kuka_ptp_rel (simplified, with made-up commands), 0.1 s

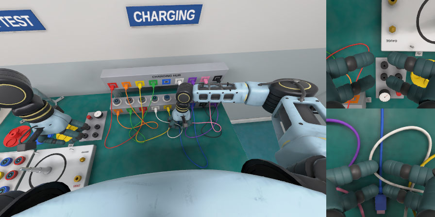R joints 76 41 -100 111 87 -79 -20, 346 -115 780, -24 3 -97, 1 100 3, 4, tips 19 -10 109, 19 10 109, -19 10 109, -19 -10 109. L joints 106 92 -99 140 104 -102 -40, 268 303 945, -20 0 -98, 0 100 0, 14, tips 19 15 109, 19 -15 109, -19 -15 109, -19 15 109. Torso joints 645. Base. Head -6 57. Camera 122 -6 1331, 53 -5 -84, -10 -100 0

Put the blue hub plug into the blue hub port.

R: GRIP(4.6)
L: GRIP(13.8)
